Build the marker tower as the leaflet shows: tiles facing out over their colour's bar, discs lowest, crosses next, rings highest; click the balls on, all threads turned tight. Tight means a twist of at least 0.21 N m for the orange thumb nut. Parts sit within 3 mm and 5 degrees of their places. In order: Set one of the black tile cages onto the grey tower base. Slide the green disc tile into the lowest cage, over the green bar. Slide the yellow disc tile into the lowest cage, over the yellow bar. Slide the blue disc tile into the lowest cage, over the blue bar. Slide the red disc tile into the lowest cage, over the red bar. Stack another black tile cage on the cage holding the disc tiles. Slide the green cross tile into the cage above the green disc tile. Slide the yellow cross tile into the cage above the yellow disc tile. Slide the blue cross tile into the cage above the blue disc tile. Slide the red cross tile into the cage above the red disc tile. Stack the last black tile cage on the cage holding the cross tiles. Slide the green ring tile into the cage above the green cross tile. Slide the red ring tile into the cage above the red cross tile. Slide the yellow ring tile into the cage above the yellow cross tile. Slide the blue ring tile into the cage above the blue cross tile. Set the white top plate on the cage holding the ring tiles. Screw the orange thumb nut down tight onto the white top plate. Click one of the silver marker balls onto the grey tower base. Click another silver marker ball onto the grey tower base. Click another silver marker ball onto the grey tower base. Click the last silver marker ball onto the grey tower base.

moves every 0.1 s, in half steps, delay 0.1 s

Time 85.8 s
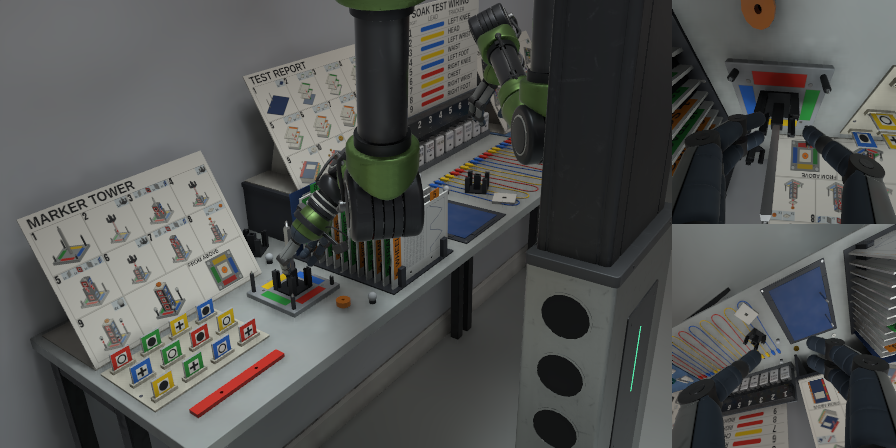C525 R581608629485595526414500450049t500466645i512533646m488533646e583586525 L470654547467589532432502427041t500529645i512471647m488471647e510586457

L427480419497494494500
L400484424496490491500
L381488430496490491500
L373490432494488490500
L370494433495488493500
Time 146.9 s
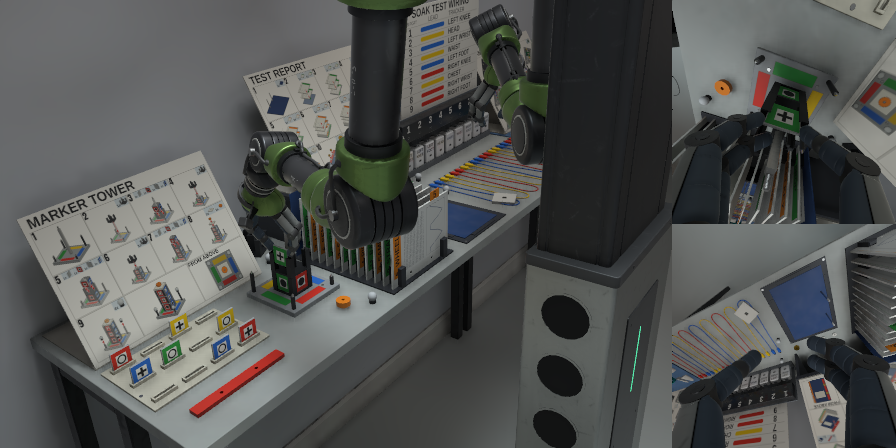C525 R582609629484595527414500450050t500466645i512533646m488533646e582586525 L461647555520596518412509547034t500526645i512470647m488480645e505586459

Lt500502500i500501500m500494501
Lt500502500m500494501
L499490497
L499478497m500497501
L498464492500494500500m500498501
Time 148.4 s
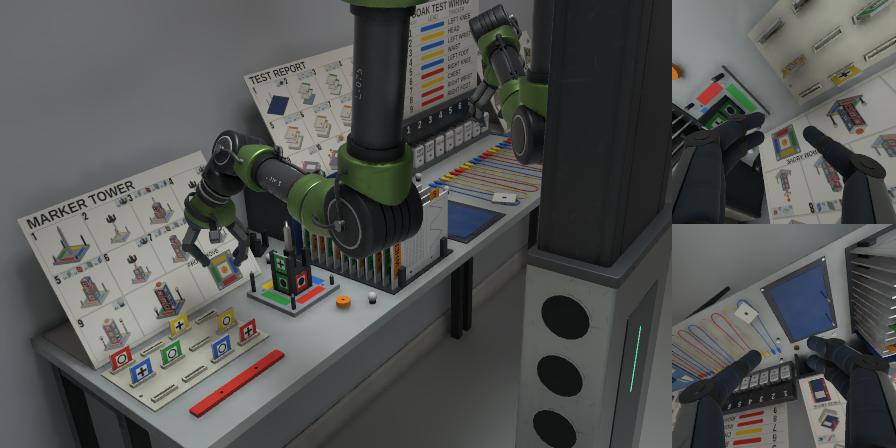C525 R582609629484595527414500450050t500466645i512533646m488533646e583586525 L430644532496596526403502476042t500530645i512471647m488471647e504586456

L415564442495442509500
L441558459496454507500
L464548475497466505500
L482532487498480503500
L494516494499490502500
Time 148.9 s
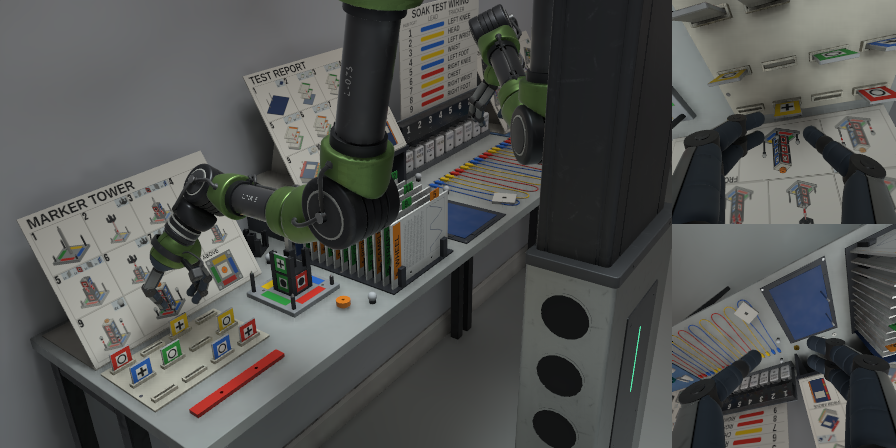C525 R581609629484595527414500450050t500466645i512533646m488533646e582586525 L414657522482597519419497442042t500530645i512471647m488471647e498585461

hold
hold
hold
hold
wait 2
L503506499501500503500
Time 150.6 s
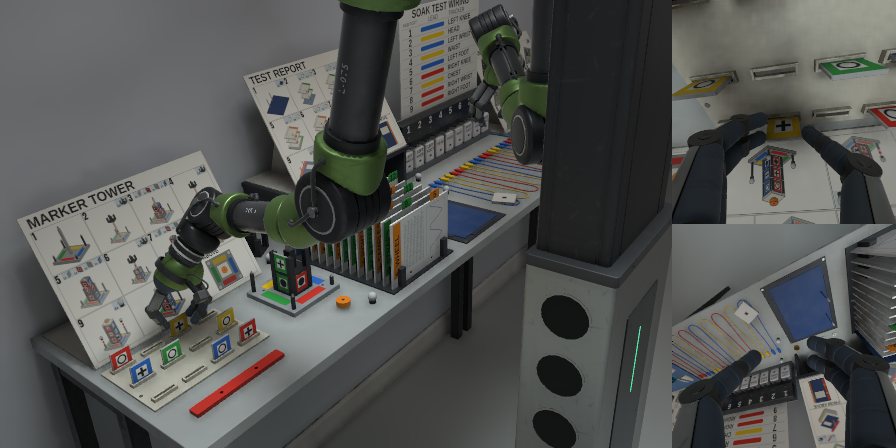C525 R582609629484595527414500450050t500466645i512533646m488533646e582586525 L414666522480596519420496440036t500527646i512475647m488474647e496584463

Lt500496499i500502499m500503499
Lt500493498i500504499m500506499
L501496498t500491497i500505498m500507498
L501484498
L501470498t500492498i500504499m500510497
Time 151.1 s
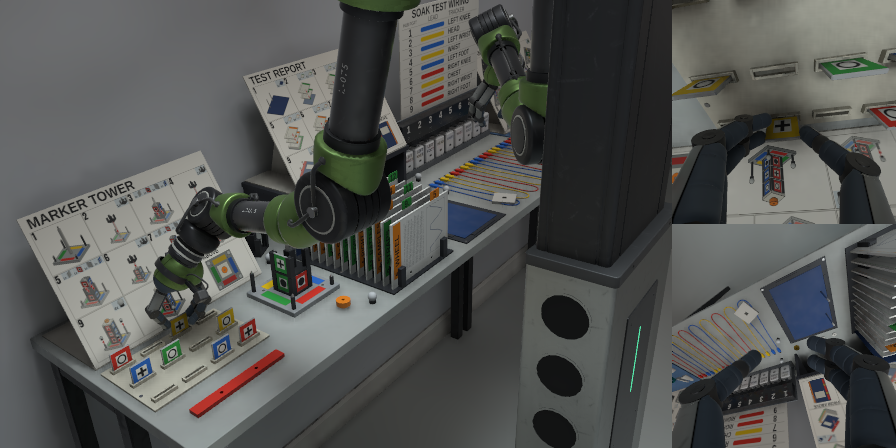C525 R582609629484595527414500450050t500466645i512533646m488533646e582586525 L414665522480596519420496440031t500524645i512480645m488473647e496585463

L500456500503494502500t500494499
L501452503505486503500
L506454510512468507500
L510458519517448510500
L519462532524428511500
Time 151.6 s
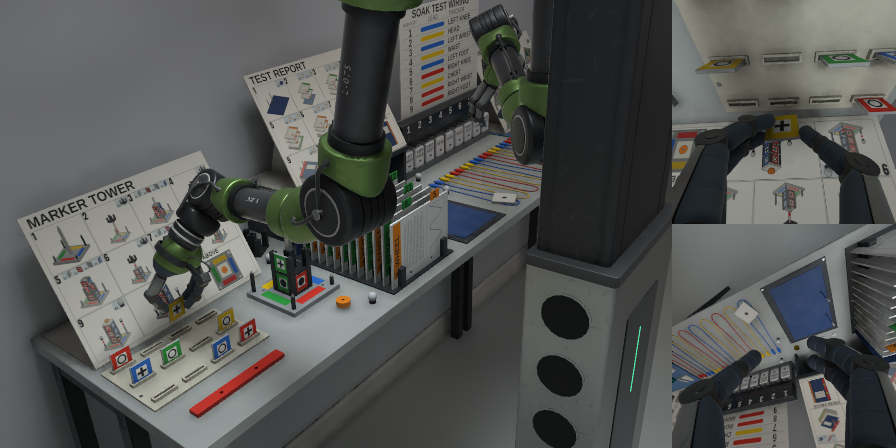C525 R582609629484595527414500450050t500466645i512533646m488533646e583586525 L415656523473594521432497427030t500525645i512482645m488473647e498585462

L526462543527416509500
L534466549530410504500
L538470554531410499500
L540472555531410495500
L542476559533410491500
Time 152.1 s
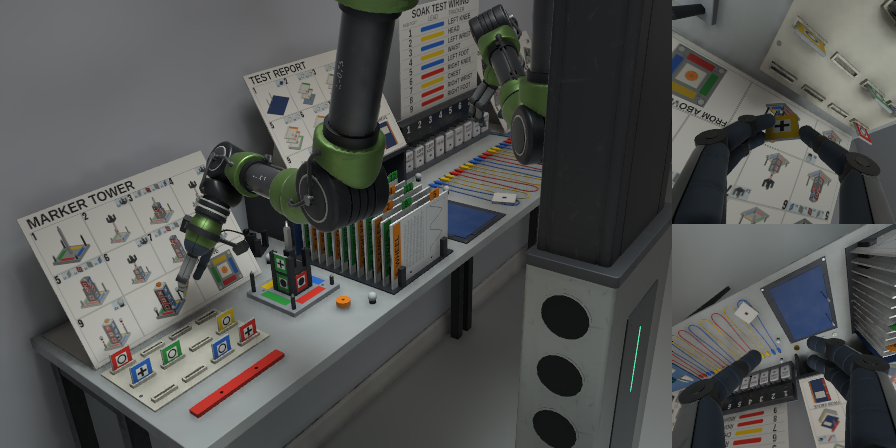C525 R582609629484595527414500450050t500466645i512533646m488533646e582586525 L421648534456588518492516402030t500525645i512482645m488473647e495583471

L544478560533410487500
L546480561533410482500
L546480561533410479500
L546480561532410477500
L547478559528410472500
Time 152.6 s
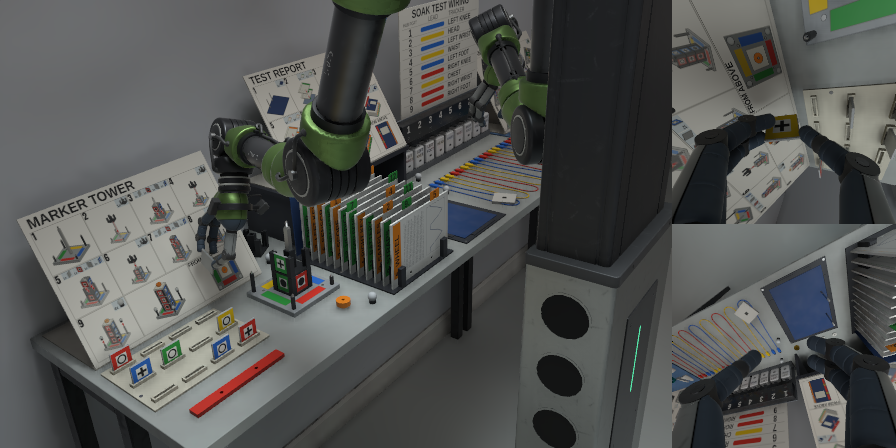C525 R582609629484595527414500450050t500466645i512533646m488533646e582586525 L431644548457590509558535426030t500525645i512482645m488473647e490578482

L548476557525412468500
L550474554521412464500
L550474549516412463500
L552474546511410460500
L555478541504410461500
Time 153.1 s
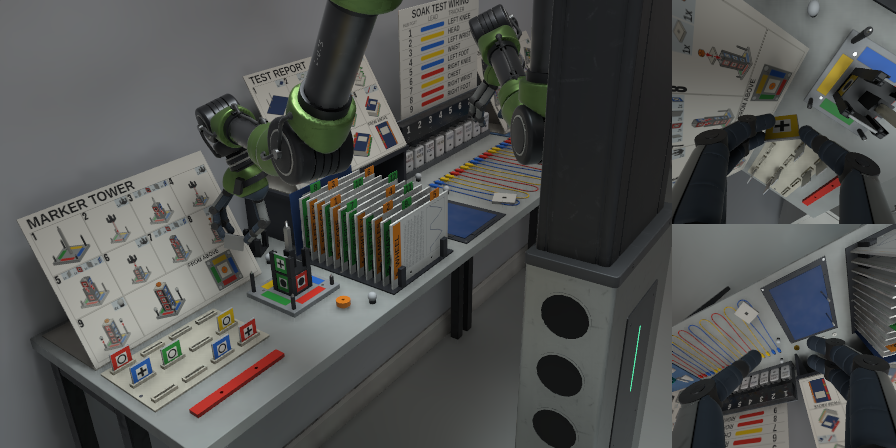C525 R582609629484595527414500450050t500466645i512533646m488533646e582586525 L443639559478597499596522485030t500525645i512482645m488473647e484573490

L559484534498410460500
L564492525491412463500
L561502514485418466500
L553508505482430471500
L539512497483448477500
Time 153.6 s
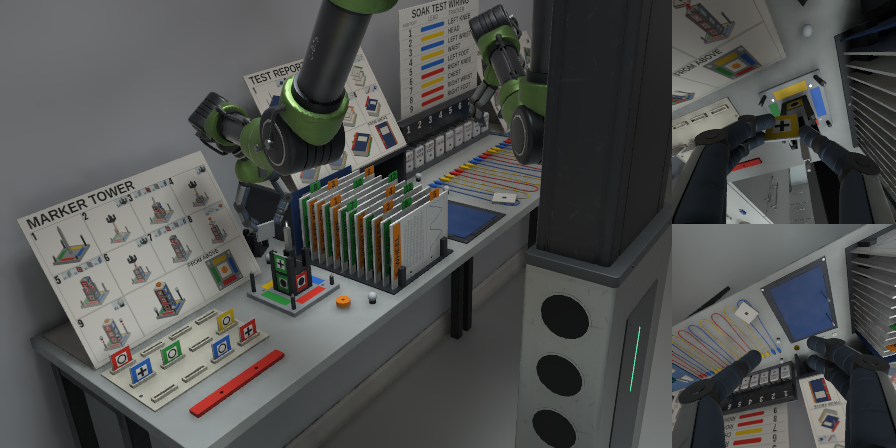C525 R582609629484595527414500450050t500466645i512533646m488533646e582586525 L456638565509599486588499547030t500525645i512482645m488473647e482571492

L525510493487466486500
L513506494493482492500
hold
hold
hold
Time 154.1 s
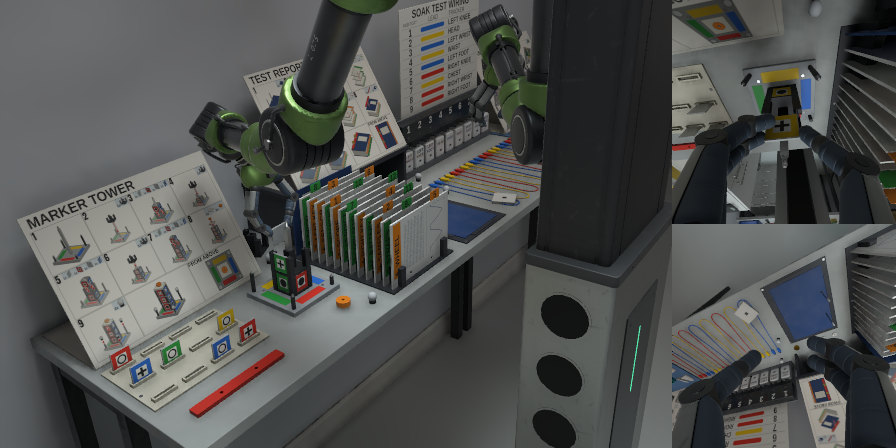C525 R582609629484595527414500450050t500466645i512533646m488533646e582586525 L460640564519597482580496560030t500525645i512482645m488473647e482571492

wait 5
L499506497497502501500
L500514496
L502520497497504501500
L502524497
L501528498
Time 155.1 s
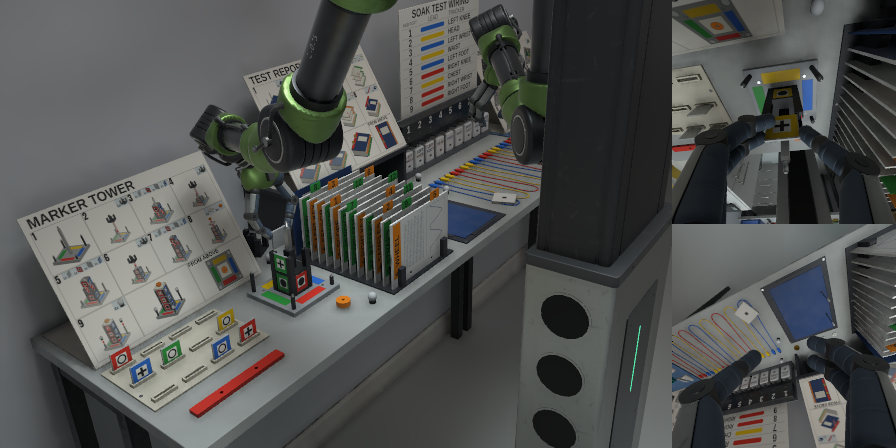C525 R582609629484595527414500450050t500466645i512533646m488533646e582586525 L460642564518596480581497559030t500525645i512482645m488473647e481569494

L499528497
L499520497
hold
hold
L502498497
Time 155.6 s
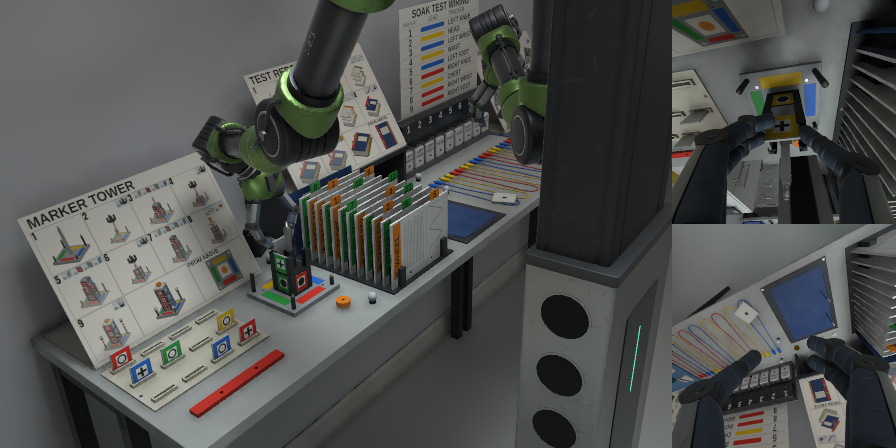C525 R582609629484595527414500450050t500466645i512533646m488533646e582586525 L460647564518596480581497558030t500525645i512482645m488473647e480568495

hold
hold
Lt500495499m500508498
Lt500498500m500503500
Lt500501500i500499500m500499500
Lt500502500i500498500m500498500
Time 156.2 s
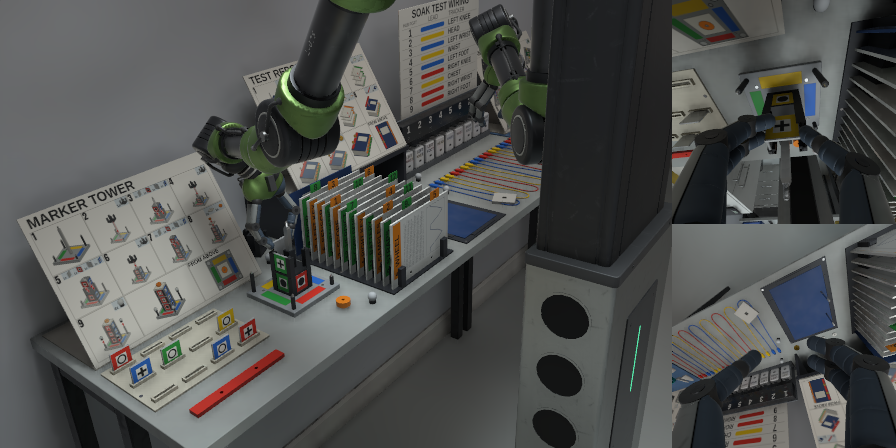C525 R582609629484595527414500450050t500466645i512533646m488533646e582586525 L460647564518596480581497558031t500525645i512482645m488473647e481569495

Lt500503500i500496500m500497500
Lt500503500i500496500m500497500
Li500496501m500498500
Li500494501m500501500
L501496498t500501500i500494501
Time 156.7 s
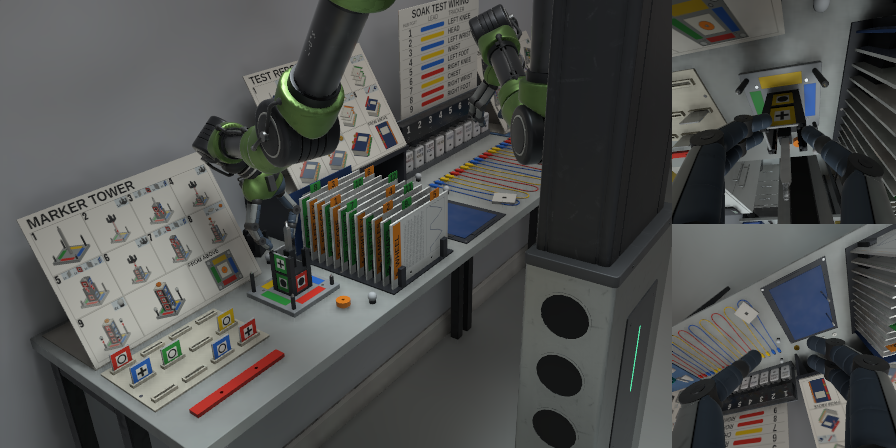C525 R582609629484595527414500450050t500466645i512533646m488533646e582586525 L460647564518596480581497558038t500529645i512478645m488469647e481569495

L501484498t500501500i500495501
L499470497
L490462497502496501500i500498501
L477462492505492503500
L454470467509486508500
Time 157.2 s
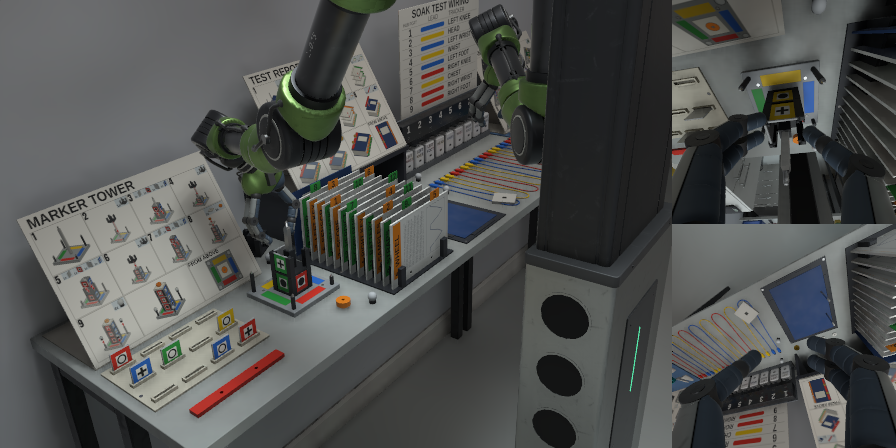C525 R582609629484595527414500450050t500466645i512533646m488533646e582586525 L459642564518597481580497560041t500530645i512472647m488471647e481570493

L434480434513482510500
L419492400514480512500
L415502380514480512500
L414512368513480514500
L417516367511482513500
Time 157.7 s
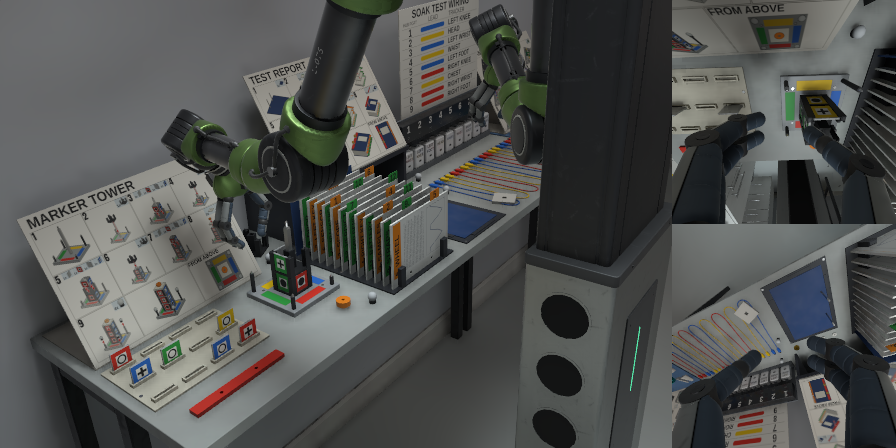C525 R582609629484595527414500450050t500466645i512533646m488533646e582586525 L443640547512599493572497570041t500530645i512471647m488471647e484579474

L417522367510482515500
L419524368510482515500
L419528368510482515500
L420532369510482515500
L420536369510482515500
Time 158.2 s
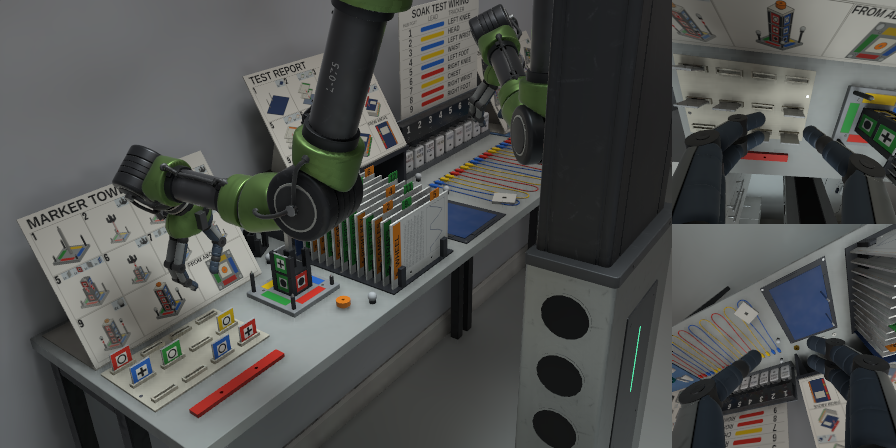C525 R582609629484595527414500450050t500466645i512533646m488533646e582586525 L424645518502600503561497579041t500530645i512471647m488471647e488583460

L423540373509482517500
L430544381507482516500
L441548395507482516500
L459544423505486515500
L477534452503490511500
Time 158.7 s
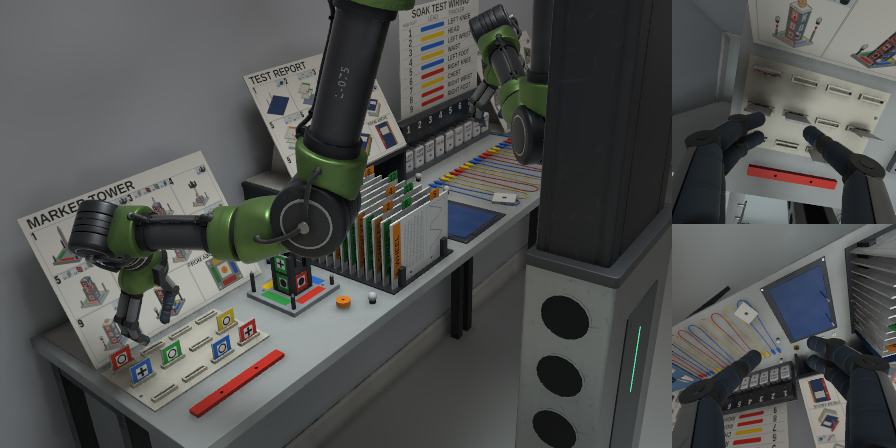C525 R581609629484595527414500450050t500466645i512533646m488533646e582586525 L408654492490599510550497587041t500530645i512471647m488471647e488584453

L492520477500494507500
hold
L501502498
hold
hold
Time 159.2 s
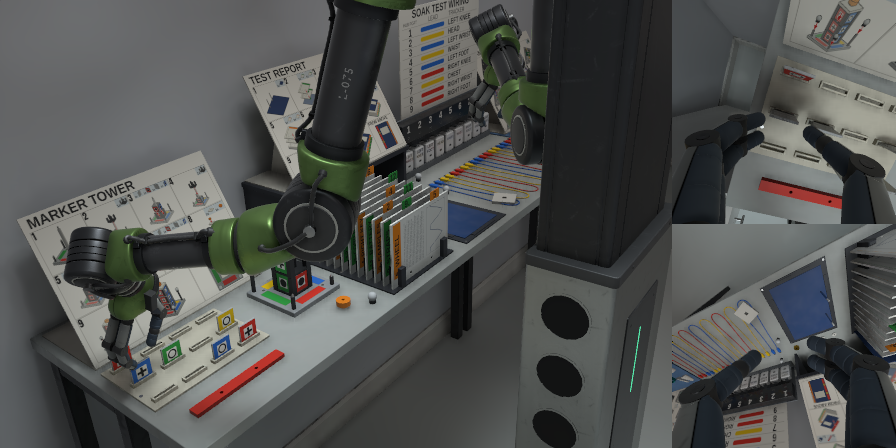C525 R582609629484595527414500450050t500466645i512533646m488533646e583586525 L406658488485598510547498588041t500530645i512471647m488471647e488584452

hold
hold
L502506501
L502516501
L502528501
L502534501
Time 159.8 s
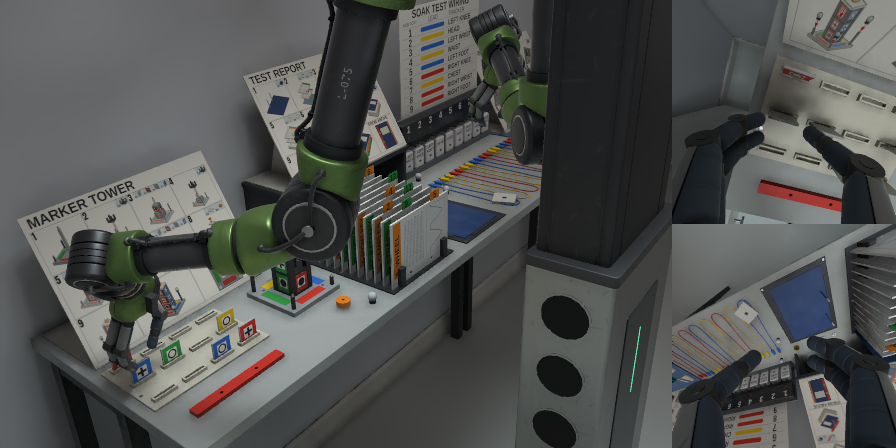C525 R582609629484595527414500450050t500466645i512533646m488533646e582586525 L406661488485598510547498588041t500530645i512471647m488471647e488584452

L503532499
L503522499
L501512498
hold
hold
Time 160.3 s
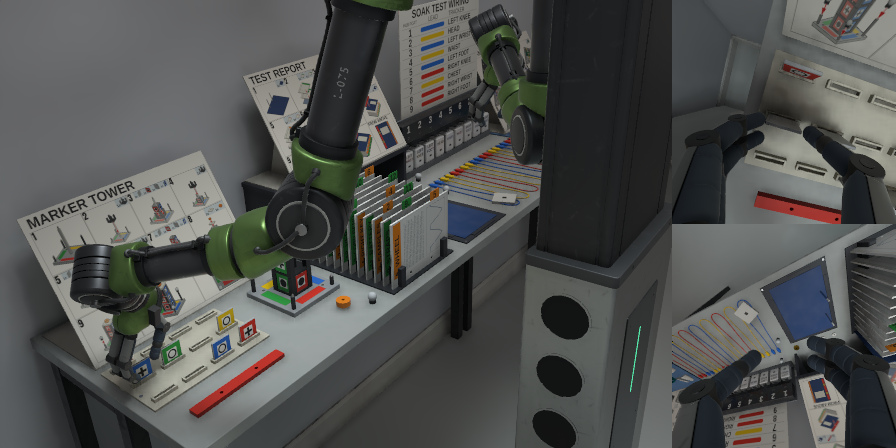C525 R581609629484595527414500450050t500466645i512533646m488533646e582586525 L406666488485598510547498588041t500530645i512471647m488471647e486583452

L503498499
Lt500495500i500505500m500506500
hold
Li500505500m500506500
Lt500499499i500502499m500501499
Lt500496499i500504499m500502499
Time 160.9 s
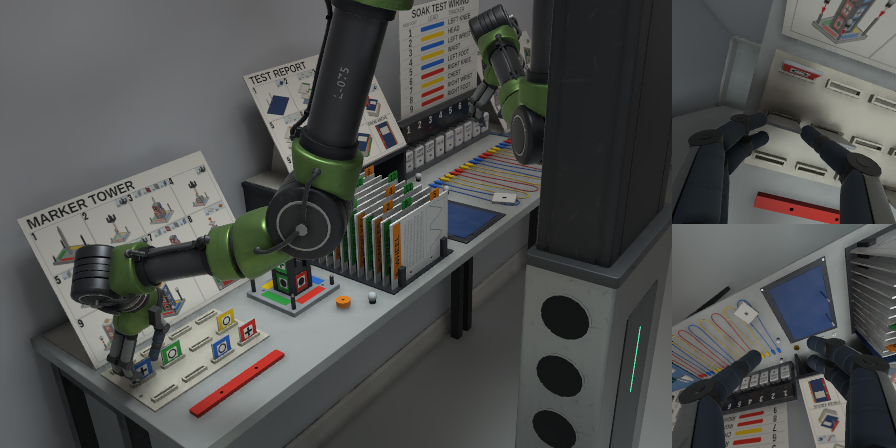C525 R582609629484595527414500450050t500466645i512533646m488533646e582586525 L406666488485598510547498588034t500527645i512474647m488477647e486583452

Lt500493498i500507498m500504498
Lt500492498i500508498
Lt500492498i500509498m500505499
hold
Li500510498
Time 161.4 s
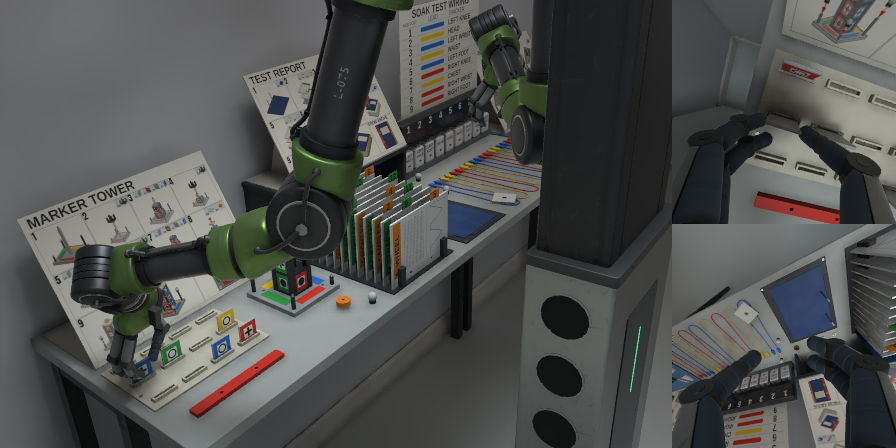C525 R582609629484595527414500450050t500466645i512533646m488533646e582586525 L406666488485598510547498588030t500525645i512473647m488482645e486583452

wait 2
L501484498
L501468498
L499454497503506502500
L498448499506516506500
L498448503513538514500
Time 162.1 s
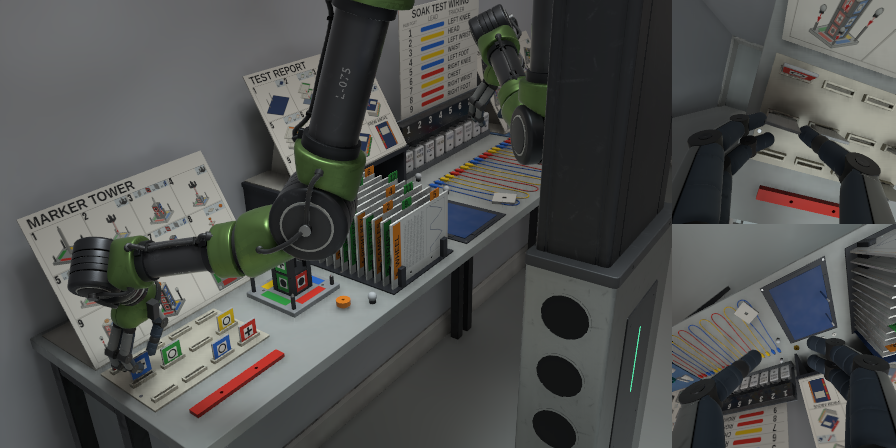C525 R581609629484595527414500450050t500466645i512533646m488533646e582586525 L406660488485598511549498587029t500524645i512473647m488483645e488584452

L501450510515558522500
L509456521516576528500i500511497m500501500
L517462531513586533500
L526468543508590534500
L536472550505592535500
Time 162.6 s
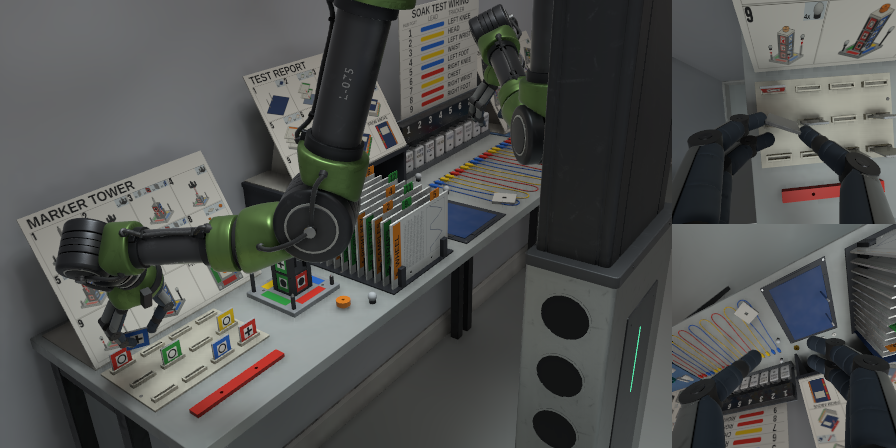C525 R581609629485595527414500450050t500466645i512533646m488533646e582586525 L407650493477592531585504553029t500524645i512473647m488483645e489584452

L542474556500592537500
L547478559497590537500
L549478563493590537500
L550478566490588538500
L552476567487588539500
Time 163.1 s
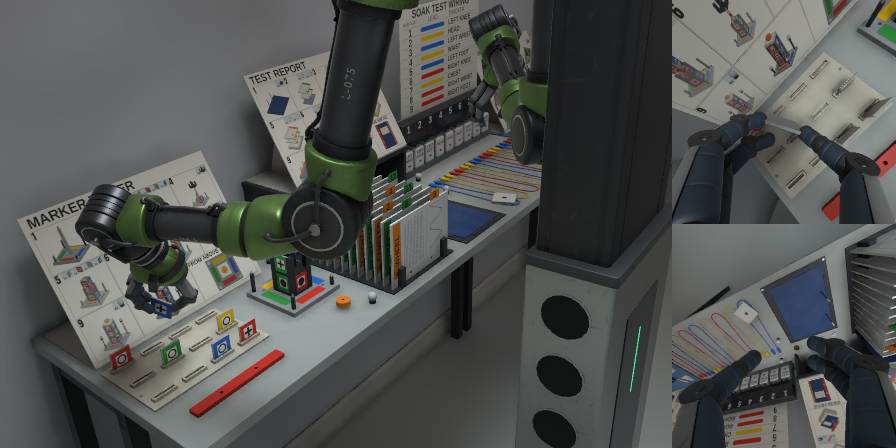C525 R582609629485595527414500450050t500466645i512533646m488533646e582586525 L416645506479586545594531486029t500524645i512473647m488484645e493585455

L554474568484588539500
L555472569482588540500
L555470569480588539500
L557468570478588538500
L558464568475588536500
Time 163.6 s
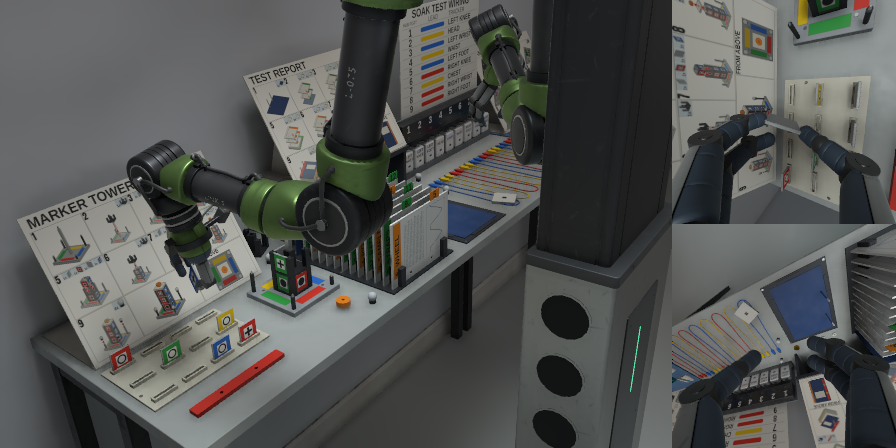C525 R582609629485595527414500450050t500466645i512533646m488533646e583586525 L428639521484587547551548429029t500524645i512473647m488484645e498585458

L560462569473586535500
L560460572471586534500
L562458572469586530500
L562456572467588529500
L563456571466588527500
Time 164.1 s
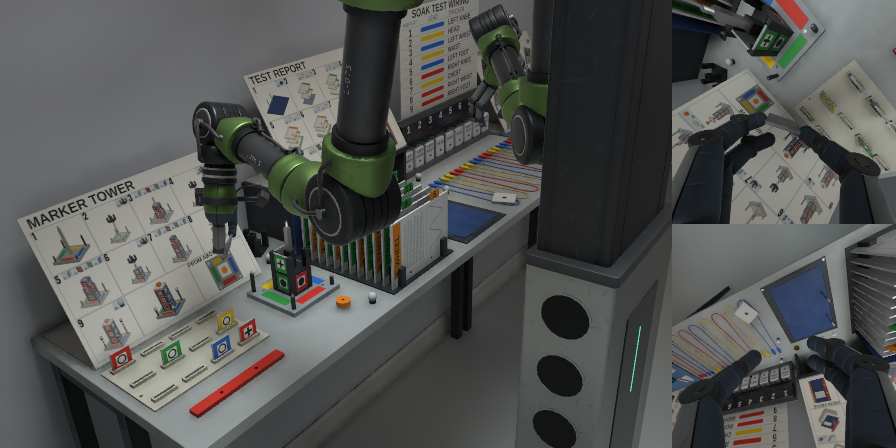C525 R582609629485595527414500450050t500466645i512533646m488533646e582586525 L441631537489593535482533407029t500524645i512473647m488484645e500585465

L564456569465588524500
L565458567466588522500
L563462566466590520500
L563474564466590515500
L560484560465590512500
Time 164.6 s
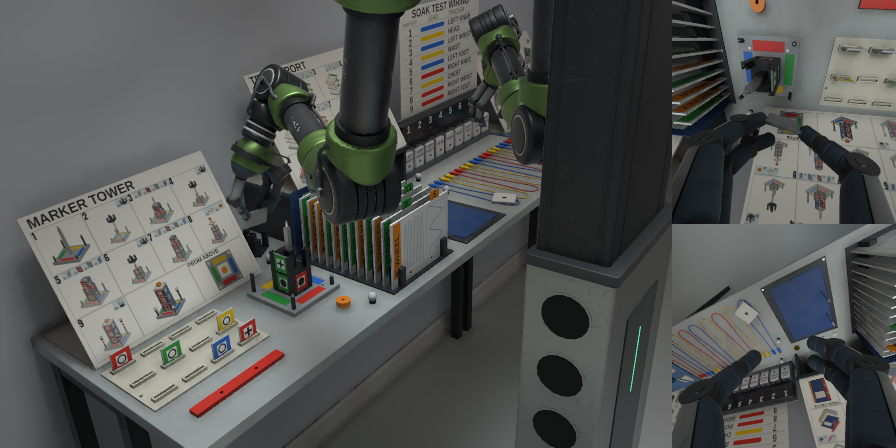C525 R582609629484595527414500450050t500466645i512533646m488533646e582586525 L455622553490598517422503437029t500524645i512473647m488484645e502582475

L557500553467592509500
L554518547468592507500
L547540538468592503500
L541556528470590499500
L530568517472580496500
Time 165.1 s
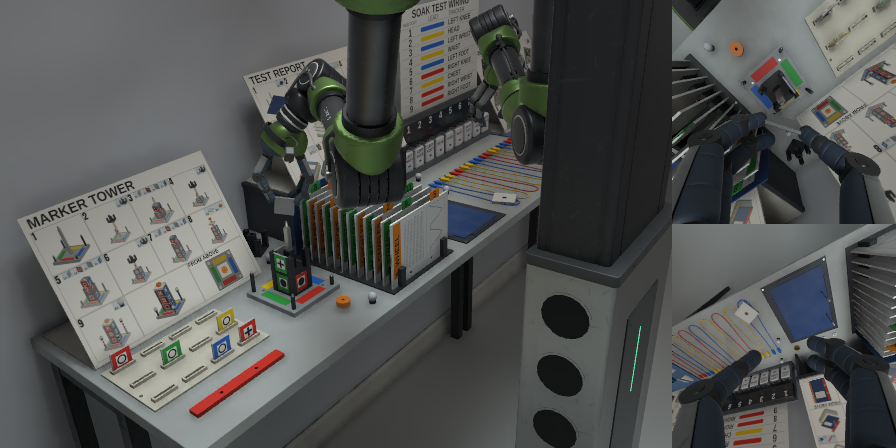C525 R582609629484595527414500450050t500466645i512533646m488533646e582586525 L467625564489599497401489504029t500524645i512473647m488484645e506581480

L519574504476568493500
L507562495483548493500
L502544492490530494500
L500524493496516495500
hold
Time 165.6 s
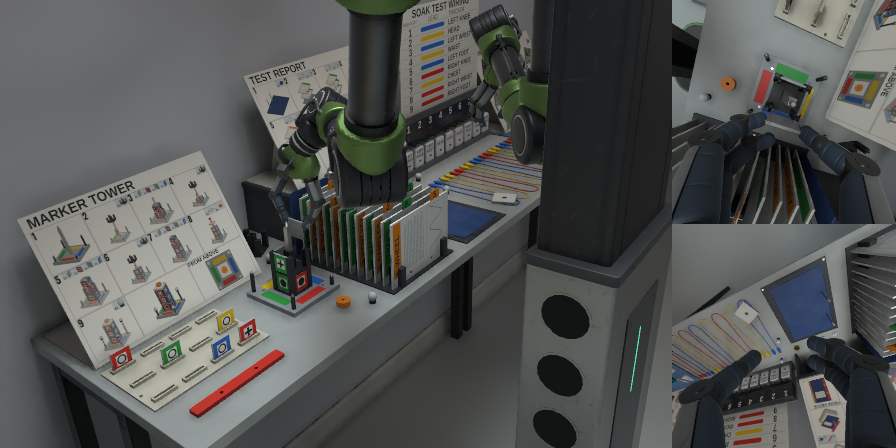C525 R582609629484595527414500450050t500466645i512533646m488533646e582586525 L470639565490599486411497545029t500524645i512473647m488484645e506581479

hold
hold
Lt500494499i500512497
hold
hold
hold
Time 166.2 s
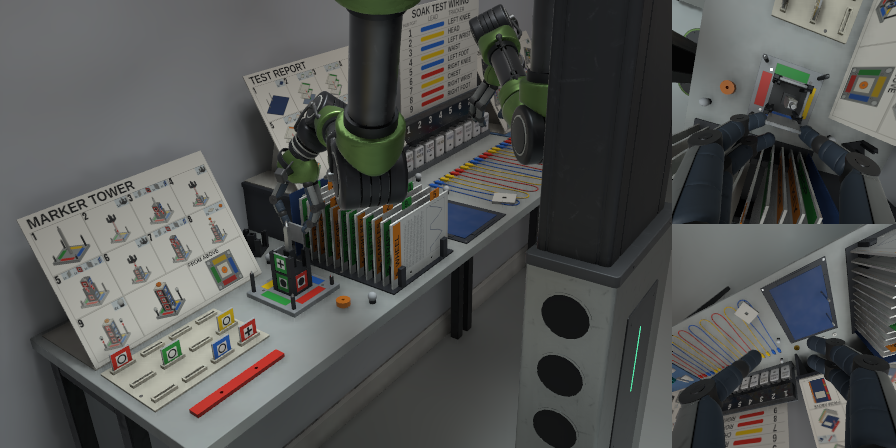C525 R582609629484595527414500450050t500466645i512533646m488533646e582586525 L470639565490599486412498547029t500525645i512474647m488484645e506581479

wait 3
L499498497
hold
hold
L498504496498498499500
L498512496498496499500
L498520496
L499526497
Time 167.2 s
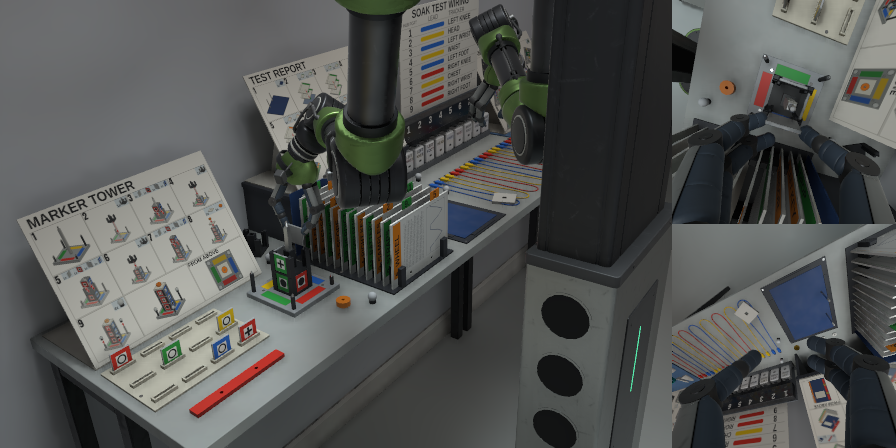C525 R582609629484595527414500450050t500466645i512533646m488533646e582586525 L470641564491598485411499545029t500525645i512474647m488484645e505581480

L501530498
L502530497501502498500
L502520497
hold
hold
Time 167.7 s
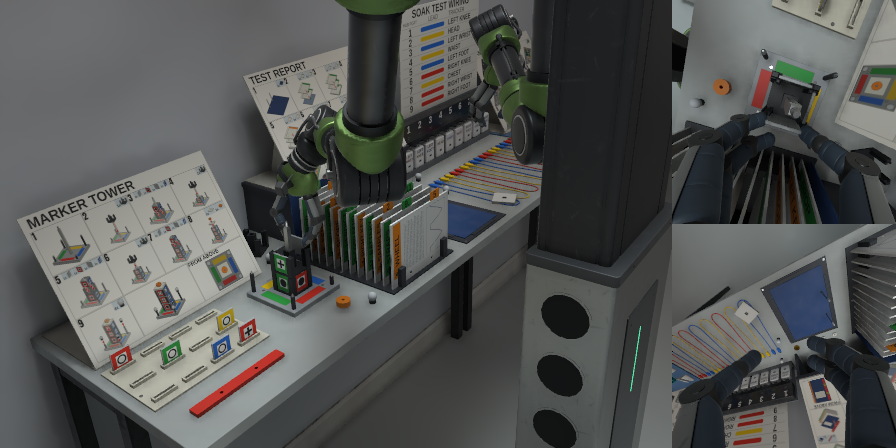C525 R582609629484595527414500450050t500466645i512533646m488533646e583586525 L470647564492599485411500546029t500525645i512474647m488484645e505581480

hold
Lt500495499i500509498
Lt500498500i500503500
Lt500501500i500499500m500499500
Lt500502500i500498500m500498500
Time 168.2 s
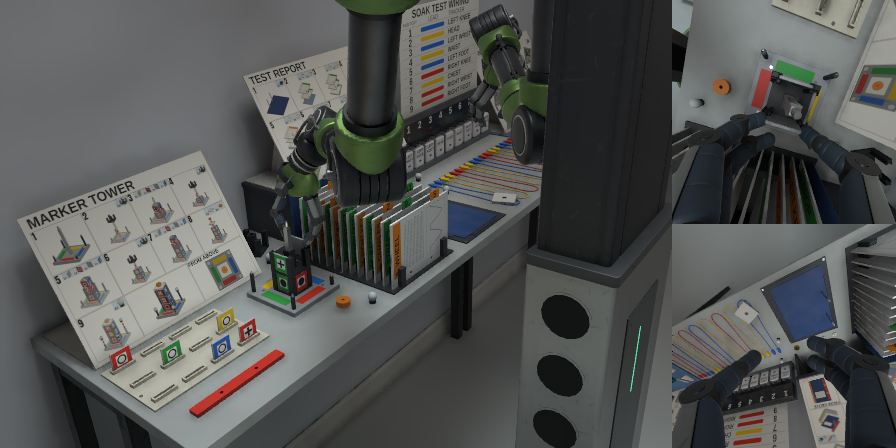C525 R582609629484595527414500450050t500466645i512533646m488533646e582586525 L470647564492599485411499546030t500526645i512473647m488484645e505581480

Lt500503499i500497499m500496500
Lt500504500i500497500m500495500
Lt500503500m500495500
Li500501500m500493501
L499496497m500493501
